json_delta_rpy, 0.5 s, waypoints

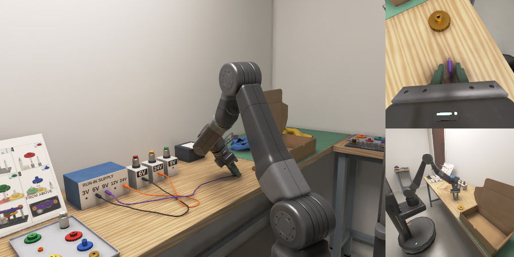R 448 -388 16, -28 -47 -84, -86 51 0, 30. Base. Camera -119 701 476, 58 -79 -20, -81 -58 -4

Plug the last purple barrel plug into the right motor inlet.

{"arm": {"position": {"x": 0.1, "y": 0.0, "z": 0.1}, "grip": 0.00}, "base": {"forward": -0.1, "left": 0.0, "turn_left": 0.0}}
